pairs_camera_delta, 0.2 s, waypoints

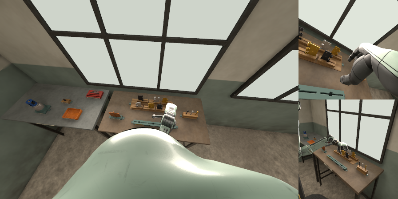R 160 107 842, 10 40 91, 36 -87 34, 42, tips 19 14 149, 20 98 150, 8 53 89, -13 48 80. Base. Camera 1795, 0 -56 -83

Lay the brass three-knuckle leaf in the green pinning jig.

position x=-26 y=-27 z=+27 rotation rx=-1.7 ry=+7.7 rz=+15.5 grip=+1 thumb thumb_x=+0 thumb_y=+0 thumb_z=+0 index index_x=+0 index_y=+0 index_z=+0 middle middle_x=+0 middle_y=+0 middle_z=+0 ring ring_x=+0 ring_y=+0 ring_z=+0 | base forward=+0 left=+0 turn_left=+0.1
